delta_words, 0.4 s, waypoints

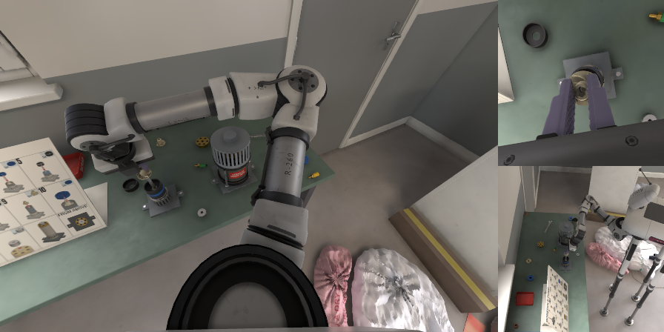R -305 410 328, -18 92 35, 89 0 45, 14. Base. Camera 597, 0 77 63, 100 0 0

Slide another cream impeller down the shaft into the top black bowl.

R down 22 close 14 B500500500
